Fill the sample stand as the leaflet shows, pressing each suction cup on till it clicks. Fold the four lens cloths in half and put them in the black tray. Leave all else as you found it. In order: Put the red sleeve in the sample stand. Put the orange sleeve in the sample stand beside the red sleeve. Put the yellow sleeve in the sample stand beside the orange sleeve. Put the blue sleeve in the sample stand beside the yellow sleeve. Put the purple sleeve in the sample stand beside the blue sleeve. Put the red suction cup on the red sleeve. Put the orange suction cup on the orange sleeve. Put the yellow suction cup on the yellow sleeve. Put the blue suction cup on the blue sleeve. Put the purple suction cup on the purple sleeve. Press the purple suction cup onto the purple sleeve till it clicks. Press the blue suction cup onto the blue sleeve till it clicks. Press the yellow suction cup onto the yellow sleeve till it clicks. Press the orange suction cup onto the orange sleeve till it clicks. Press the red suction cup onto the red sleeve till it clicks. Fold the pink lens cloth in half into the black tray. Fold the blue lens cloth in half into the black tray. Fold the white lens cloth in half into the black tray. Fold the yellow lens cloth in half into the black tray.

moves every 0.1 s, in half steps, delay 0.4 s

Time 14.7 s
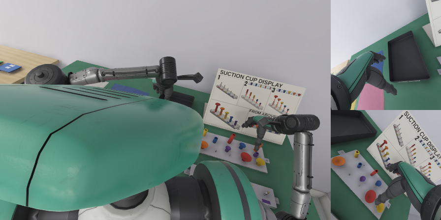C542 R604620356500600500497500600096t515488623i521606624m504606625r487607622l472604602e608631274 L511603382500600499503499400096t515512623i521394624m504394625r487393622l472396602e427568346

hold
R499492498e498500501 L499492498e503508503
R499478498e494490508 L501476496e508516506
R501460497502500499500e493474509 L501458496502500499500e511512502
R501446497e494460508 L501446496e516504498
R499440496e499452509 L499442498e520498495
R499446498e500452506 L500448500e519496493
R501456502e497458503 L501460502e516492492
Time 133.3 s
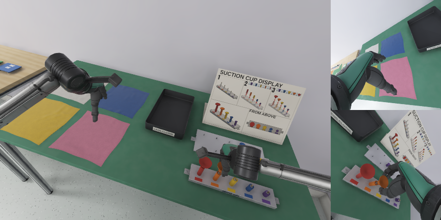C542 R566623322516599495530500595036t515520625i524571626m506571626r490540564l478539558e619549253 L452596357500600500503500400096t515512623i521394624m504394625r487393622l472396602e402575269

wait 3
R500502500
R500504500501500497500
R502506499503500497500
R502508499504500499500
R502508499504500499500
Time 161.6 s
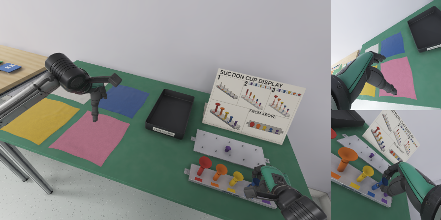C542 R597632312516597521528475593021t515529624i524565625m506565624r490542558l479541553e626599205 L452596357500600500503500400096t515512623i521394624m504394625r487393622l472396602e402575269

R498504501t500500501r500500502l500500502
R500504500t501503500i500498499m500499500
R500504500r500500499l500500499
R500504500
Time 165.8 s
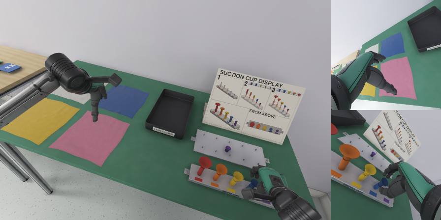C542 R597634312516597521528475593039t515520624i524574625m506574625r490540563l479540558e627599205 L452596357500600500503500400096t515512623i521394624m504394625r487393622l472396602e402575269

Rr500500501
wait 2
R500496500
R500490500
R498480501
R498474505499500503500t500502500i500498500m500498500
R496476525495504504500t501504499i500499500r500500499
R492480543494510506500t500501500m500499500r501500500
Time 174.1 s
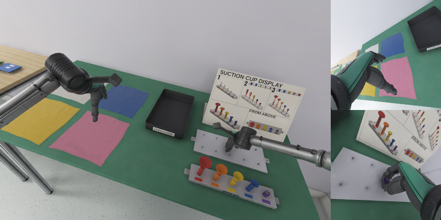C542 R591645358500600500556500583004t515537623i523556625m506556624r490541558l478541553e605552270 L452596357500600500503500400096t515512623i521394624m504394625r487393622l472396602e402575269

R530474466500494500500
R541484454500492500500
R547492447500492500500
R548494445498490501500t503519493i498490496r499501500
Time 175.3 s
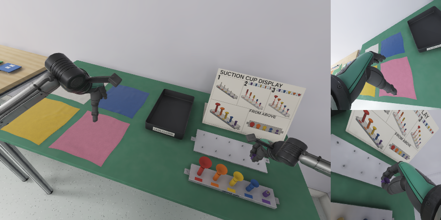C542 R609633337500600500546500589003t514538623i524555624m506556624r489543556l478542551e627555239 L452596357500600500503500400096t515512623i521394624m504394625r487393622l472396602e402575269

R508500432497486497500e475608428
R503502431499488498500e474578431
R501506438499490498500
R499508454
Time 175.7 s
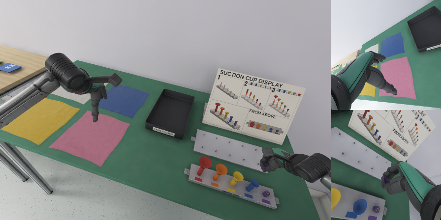C542 R613632326499600501538499592003t514538623i523556625m504555624r489543556l478542551e632583222 L452596356500600500503500400096t515512623i521394624m504394625r487393622l472396602e402575269

R496512465
R496512476498500501500t503523490m501489494
R497510484t502516494i498489495m501492496r500500499
R497504492
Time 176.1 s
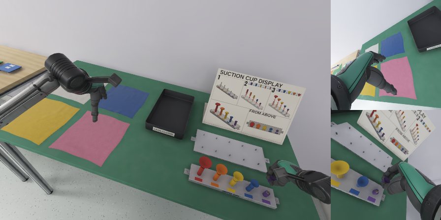C542 R614633313500600501530499595003t514538623i523556625m504555624r489543556l478542551e626601208 L452596356500600500503500400096t515512623i521394624m504394625r487393622l472396602e402575269

Ri498489496
Ri498490496m500492496
hold
hold
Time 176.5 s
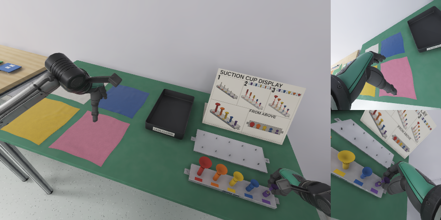C542 R613635308500600500529500596004t514537623i523556625m505556624r489543556l478542551e623605203 L452596357500600500503500400096t515512623i521394624m504394625r487393622l472396602e402575269

hold
hold
hold
hold
R500500500
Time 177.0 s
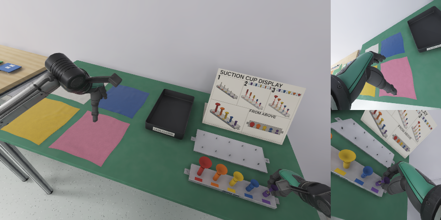C542 R613635307500600500529500596006t514536624i523557625m505557624r490543556l478542551e623605202 L452596357500600500503500400096t515512623i521394624m504394625r487393622l472396602e402575269

hold
R499502498503500501500
R497504499506500500500
R497504497506500500500
R497504497506500500500
R497504499506500500500
R497506499504500501500
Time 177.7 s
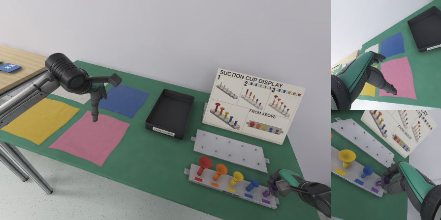C542 R613635307500600500529500596006t514536624i523557625m505557624r490543556l478542551e623605202 L452596357500600500503500400096t515512623i521394624m504394625r487393622l472396602e402575269

R499506498
R499506498
R500506500
R500506500502500499500
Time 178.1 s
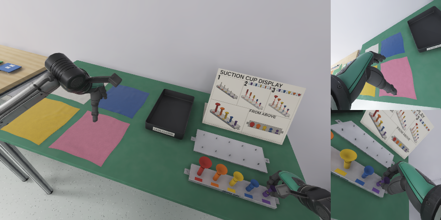C542 R612636307500600505529495596006t514536624i523557625m505557624r490543556l478542551e621607199 L452596357500600500503500400096t515512623i521394624m504394625r487393622l472396602e402575269

R500504500
R500504500
R500504500
R500506500
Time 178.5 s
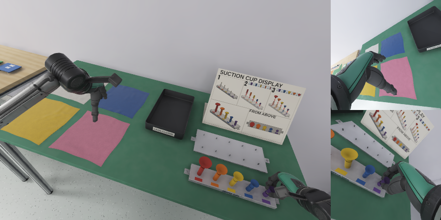C542 R612638307500600506529494596006t514536624i523557625m505557624r490543556l478542551e621608199 L452596357500600500503500400096t515512623i521394624m504394625r487393622l472396602e402575269

R500506500
Ri498488495
R500502500t502520493i498487495m501490496
hold
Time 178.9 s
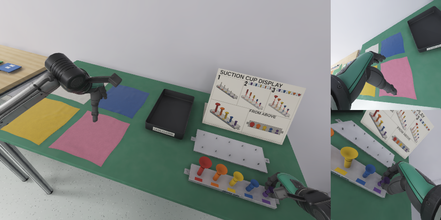C542 R612639307500600507529494596006t514536624i523557625m505557624r490543556l478542551e620608198 L452596357500600500503500400096t515512623i521394624m504394625r487393622l472396602e402575269

R500500500m500490495
Rt503523491m499488494
hold
Rt504523491
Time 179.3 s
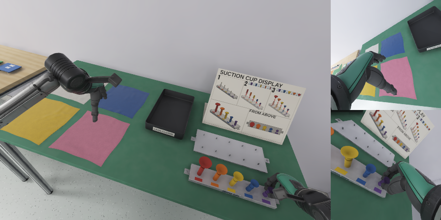C542 R612640307500600507529493596006t514536624i524557625m506557625r490543556l478542551e620609198 L452596356500600500503500400096t515512623i521394624m504394625r487393622l472396602e402575269

hold
hold
Rt504522491i497488494
Rt504523491
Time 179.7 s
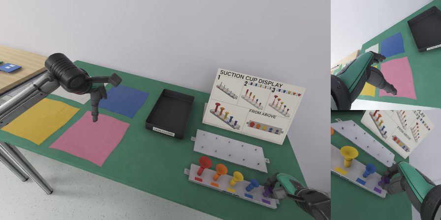C542 R612640307500600507529494596006t514536624i524556625m506557625r490543556l478542551e620609198 L452596356500600500503500400096t515512623i521394624m504394625r487393622l472396602e402575269

Rt504524490i497487494m499488493
R500502500m499487493
hold
R500504500t505524490
R500506500t505527488i496485493m500486492
Rt506531485i495483492m500484491
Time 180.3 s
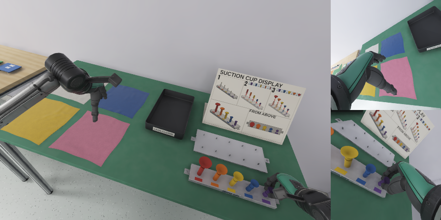C542 R612640307500600507529494596006t514536624i524556624m506557625r490543556l478542551e620609198 L452596357500600500503500400096t515512623i521394624m504394625r487393622l472396602e402575269

R498508501t506534483i495482491m499483490
hold
R497510499
Rt508533483i494483492
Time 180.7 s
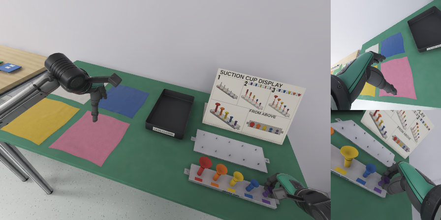C542 R612640307500600507529493595005t514536624i525556624m506557625r490543556l478542551e620609198 L452596356500600500503500400096t515512623i521394624m504394625r487393622l472396602e402575269

R501510502i493482491m502488493
hold
R501512504
Rt509530485i492480490
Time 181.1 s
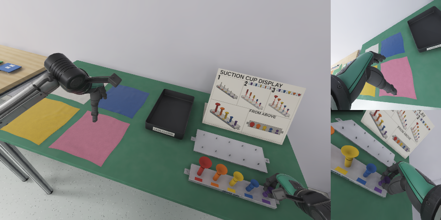C542 R612640307500600507529493595001t512538623i526555624m503553622r490543556l478542551e620609198 L452596356500600500503500400096t515512623i521394624m504394625r487393622l472396602e402575269

hold
R499512504
hold
Ri493478488m502489494
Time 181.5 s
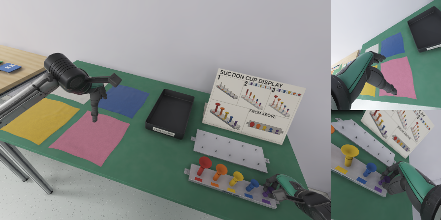C542 R612640307500600507529493595000t513539623i527555624m503552622r490543556l478542551e620609197 L452596356500600500503500400096t515512623i521394624m504394625r487393622l472396602e402575269

hold
Rt509529486
R499510504t504515495i496489496m501495498
R499508504t499500500i499500500m499500500
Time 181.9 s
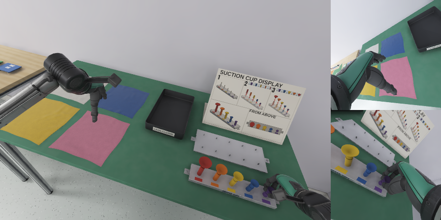C542 R612640307500600507529493595000t513539623i526556624m503552622r490543556l478542551e620609198 L452596356500600500503500400096t515512623i521394624m504394625r487393622l472396602e402575269

R499504504t499499500i500501500m499501500
R499502503t500499500i500502500m500502500
Rt501499499i500502500m500503500
Rt501499499i500503500m500504500
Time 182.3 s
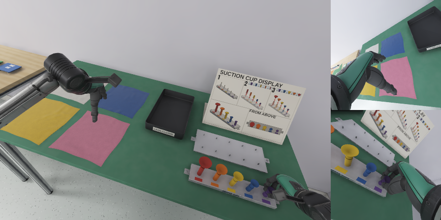C542 R612640307500600507529493595001t514538623i526557624m504552622r490543556l478542551e620609198 L452596356500600500503500400096t515512623i521394624m504394625r487393622l472396602e402575269

R498498501t501491500i501510500m500514502r500499502l500499501
Rt502483501i499517500m500523503r500498506l501498505
Rt502486501i498511501m503520503r500499504l501499504
Rt501493501m503507502r500499507l501499506
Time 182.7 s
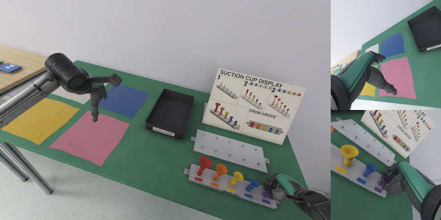C542 R612641307500600507529494596006t513535623i526559625m503553622r490543556l478542551e620609198 L452596357500600500503500400096t515512623i521394624m504394625r487393622l472396602e402575269

Rt500499500
R500496500t500501500i499499500m501497500r500499504l500499504
R500492500l500500502
R500484500r500500501
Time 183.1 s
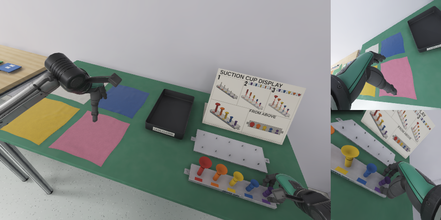C542 R612640307500600507529494596038t515521624i525574625m503575625r490541560l478540554e620609198 L452596357500600500503500400096t515512623i521394624m504394625r487393622l472396602e402575269

R500476500
R500468500
R502464499504500499500
R502464499507500495500
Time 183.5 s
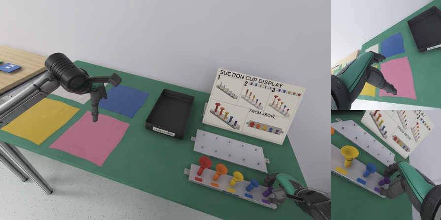C542 R612640307500600507529494596039t515520624i524573626m506574625r490540565l478539559e620609198 L452596357500600500503500400096t515512623i521394624m504394625r487393622l472396602e402575269

R501466497513500493500
R501474497513500493500
R502482499509500497500
R500490500504500499500
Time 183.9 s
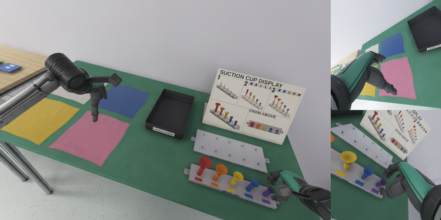C542 R612634307500600508529492595038t515520624i524573626m506574625r490540566l478539560e621608199 L452596357500600500503500400096t515512623i521394624m504394625r487393622l472396602e402575269

hold
R500498500
hold
hold
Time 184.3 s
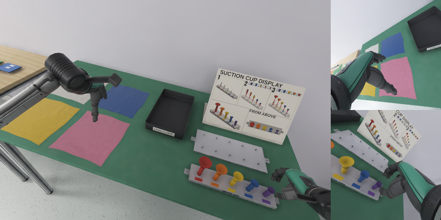C542 R613628307504599515529484595038t515520624i524573626m506574625r490540566l478539560e619610197 L452596356500600500503500400096t515512623i521394624m504394625r487393622l472396602e402575269

Rt506503501i500505500m500501500
Rt530517498i501519500m500512502r500499508l500500501
Rt549538485i502546490m500544500r498512538l499501519
Rt545555467i502554479m499562488r494557553l492526542
Rt516561457i502545474m498560475r493599523l483570532
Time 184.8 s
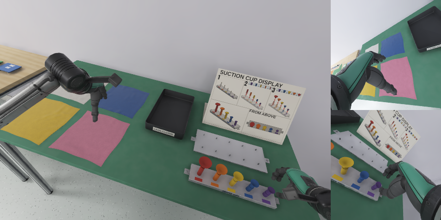C542 R613627307505599516528484594038t515520624i524573626m506574625r490540566l478539560e619610197 L452596357500600500503500400096t515512623i521394624m504394625r487393622l472396602e402575269

Rt490549463r495588491l483576506
Rt487525482i500508492m499510492r499537486l488549486
Rt492507496i498497504m500497502r500508494l496517489
Rt498492508i493476520m499475516r501489508l498504496
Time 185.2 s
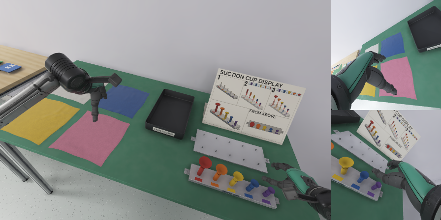C542 R613627307504599516528484594046t571566602i526626612m506629621r486574619l476552595e619610197 L452596357500600500503500400096t515512623i521394624m504394625r487393622l472396602e402575269

Rt493478513i491445528m500424512r503449515l502478512
Rt482464511i493421519m501407480r506411490l512437507
Rt470457499i497438506m502430453r506421459l517426478
Rt474465493i500466497m502472461r502460449l513450459
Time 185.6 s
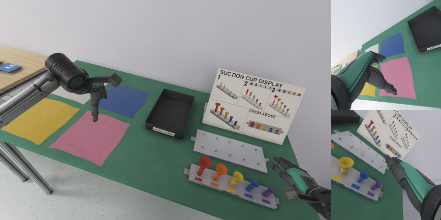C542 R613627307505599516528484594026t559601576i525638603m504646609r483637605l459618590e619610197 L452596357500600500503500400096t515512623i521394624m504394625r487393622l472396602e402575269

Rt482478493i500491498m501494484l508484468
Rt492493495i500496499m501498493
Rt497498498i501497499m500500495r500500496l501500495
R500504500t499499499i501497499m500500497
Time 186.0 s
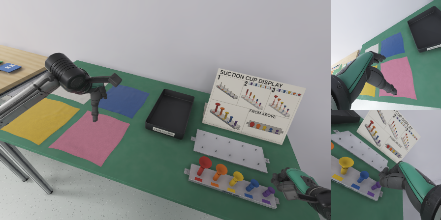C542 R613627307505599516528484594000t535560586i516558627m505546586r489542586l472544584e619610197 L452596357500600500503500400096t515512623i521394624m504394625r487393622l472396602e402575269

R499512498502500499500t498498499
R499520498i500499500
R499520496
R499514498
